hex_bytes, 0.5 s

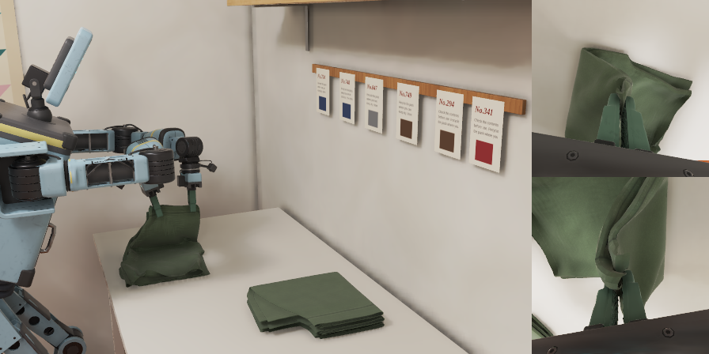R -376 649 1963, 27 96 -6, -33 15 93, 7. L -269 649 2006, 1 98 -18, 36 -17 -92, 5. Base. Camera 1589, -1 26 96, 100 3 0

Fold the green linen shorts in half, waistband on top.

7FF7FA7FF800800800F26800800800800800800FFF800421800
